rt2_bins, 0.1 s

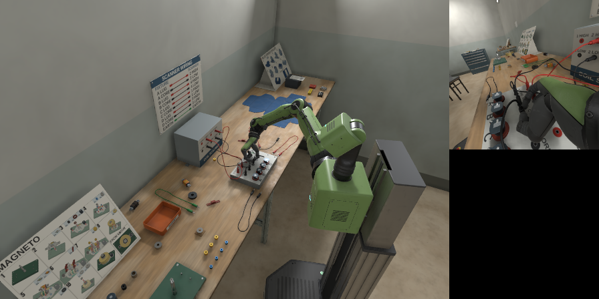R 384 -401 56, -39 58 -71, 82 58 2, 1, tips 18 34 107, 21 55 108, 7 45 63, -10 43 56. Base. Camera 323 805 1059, 14 -78 -61, -99 -17 -1

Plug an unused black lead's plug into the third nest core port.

0 128 128 126 128 130 126 255 128 126 130 127 129 129 128 128 128 128 128 128 128 128 128
